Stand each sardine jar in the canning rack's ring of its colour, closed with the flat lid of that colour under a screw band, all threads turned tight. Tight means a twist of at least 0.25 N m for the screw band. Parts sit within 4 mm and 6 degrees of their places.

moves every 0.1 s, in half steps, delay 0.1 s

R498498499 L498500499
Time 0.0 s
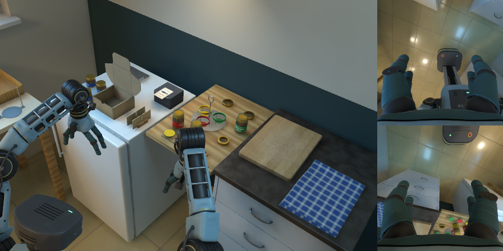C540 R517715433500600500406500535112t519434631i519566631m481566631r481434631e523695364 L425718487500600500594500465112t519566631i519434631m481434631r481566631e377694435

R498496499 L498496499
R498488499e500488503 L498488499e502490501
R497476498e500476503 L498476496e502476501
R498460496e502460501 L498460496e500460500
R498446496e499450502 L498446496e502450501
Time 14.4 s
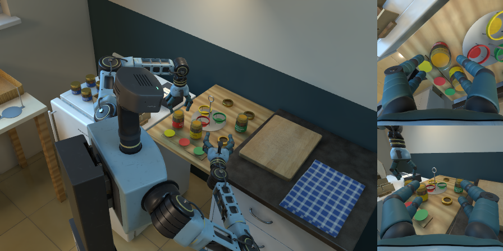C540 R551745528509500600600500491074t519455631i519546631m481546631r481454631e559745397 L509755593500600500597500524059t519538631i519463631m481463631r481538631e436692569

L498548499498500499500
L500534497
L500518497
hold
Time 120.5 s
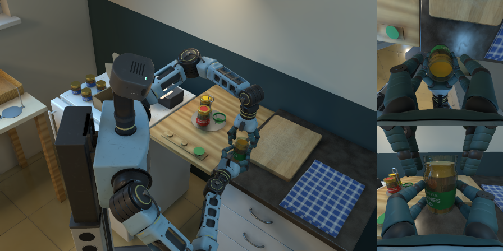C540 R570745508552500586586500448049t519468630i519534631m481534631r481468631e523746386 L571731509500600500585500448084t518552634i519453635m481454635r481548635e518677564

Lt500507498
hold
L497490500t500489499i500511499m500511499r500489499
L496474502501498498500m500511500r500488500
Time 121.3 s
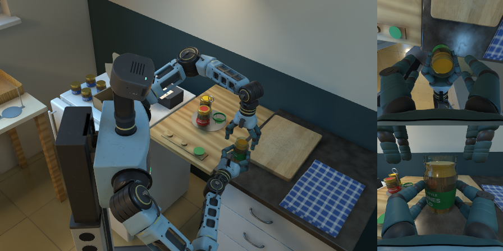C540 R570745508552500586586500448049t519468630i519534631m481534631r481468631e523746386 L570726510500600500586500448089t518552631i519447631m481448632r481552631e516676565

L396490597t500490488i500511489m500511487r500487487
L382506614500496500500t500495491i500507491m500506491r500494491
L376522617500490500500t500495493i500505491m500505491r500495492
L378540616500484503500t500498500i500504500m500504500r500497500
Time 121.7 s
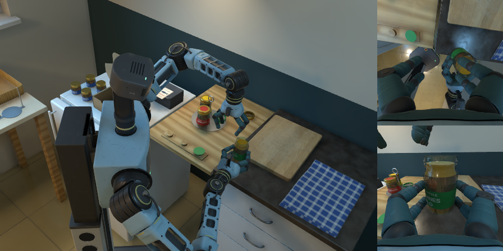C540 R570745508552500586586500448049t519468630i519534631m481534631r481468631e523746386 L557724523501600500586499449061t519537621i519461624m481461623r481538622e504678579

L387564603500482503500t500490497i500516497m500516496r500484496
L405592586500484503500t500497499i500505499m500504499r500495499
L427620563t500492497i500512496m500511496r500488496
L453644539t500505500i500494497m500493498r500507499
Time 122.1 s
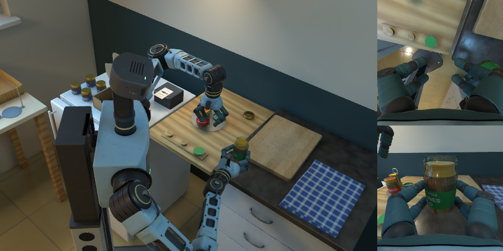C540 R570745508552500586586500448049t519468630i519534631m481534631r481468631e523746386 L540732540502600499590498456043t519530618i519471621m481471620r481528619e484689593

L472658521503502502500
L484662508502506501500
L492648501502508501500e503522500
L494622498500508500500m500499500e514514498
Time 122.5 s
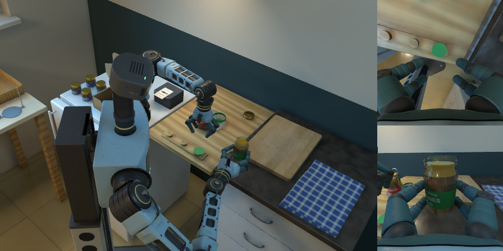C540 R570745508552500586586500448049t519468630i519534631m481534631r481468631e523746386 L534755546500600500590500457052t519535618i519466618m481466618r481534618e476698596

L496592499501508498500e514508498
Rt499540482r500555465 L496564499
L497542498
hold
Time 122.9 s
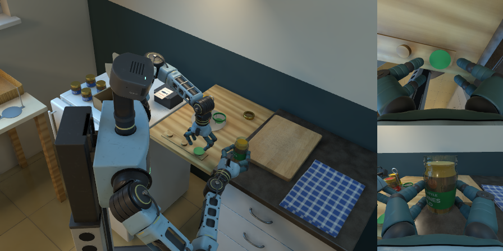C540 R570745508552500586586500448049t519468630i519534631m481534631r481468631e523746386 L534772546500600500588500453054t519535618i519465618m481465618r481535618e478700595

hold
hold
hold
hold
hold
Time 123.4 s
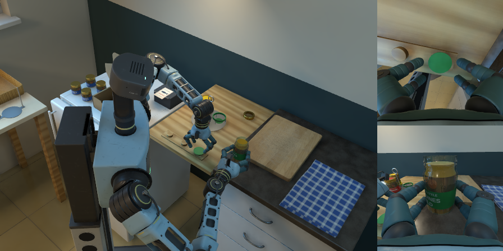C540 R570745508552500586586500448049t518468630i519534631m481534631r481468631e523746386 L534775546500600500588500453054t519535618i519465618m481465618r481535618e478701595

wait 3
L500514497
L498530499
L498540499
L498540499500500500500
L498530499
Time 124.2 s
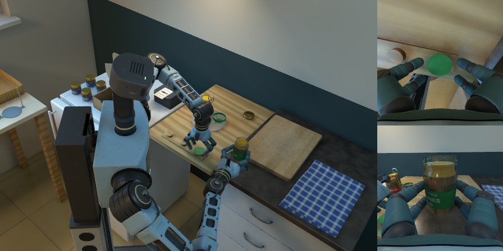C540 R570745508552500586586500448049t518468630i519534631m481534631r481468631e523746386 L534778546500600500588500453054t519535618i519465618m481465618r481535618e480701595

hold
hold
hold
hold
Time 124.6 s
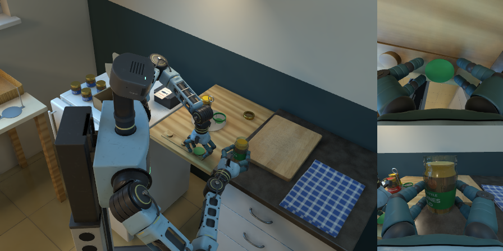C540 R570745508552500586586500448049t518468630i519534631m481534631r481468631e523746386 L534782546500600500588500453054t519535618i519465618m481465618r481535618e481702595

Lt500492494i500508494m500508494r500492494
Lt500489491i500511491m500511491r500489491
Lt500490492i500511492m500511492r500490492
Lt500491496i500509495m500509495r500491495
Lt500496499i500504499m500506499r500497499
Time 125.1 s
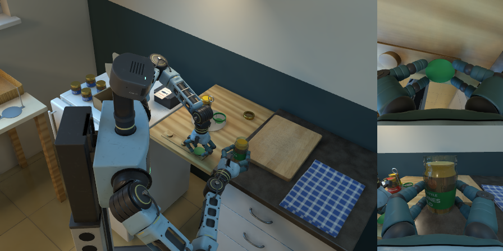C540 R570745508552500586586500448049t518468630i519534631m481534631r481468631e523746386 L534782546500600500588500453035t519525610i519474611m481474611r481526611e481702595

Lt500497499i500503498m500503498r500497498
Lt500496498i500505497m500505497r500495497
hold
Li500504498r500496498
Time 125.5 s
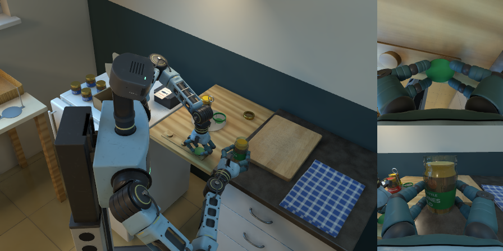C540 R570745508552500586586500448049t518468630i519534631m481534631r481468631e523746386 L534782546500600500588500453028t519522609i519478609m481478609r481522609e481702595

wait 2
L497482498
L497462498500498500500
L498428499500496500500
L498398499500494500500
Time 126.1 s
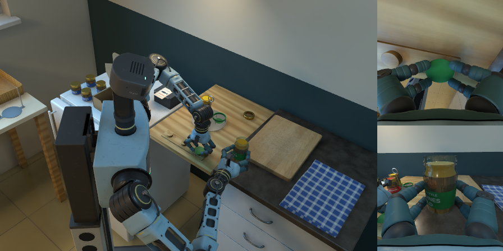C540 R570745508552500586586500448049t518468630i519534631m481534631r481468631e523746386 L534780546500600500588500453028t519522609i519478609m481478609r481522609e480702595

L498368499500492500500
L499350494499492502500
L507342488e509462494
L517342478e530448490
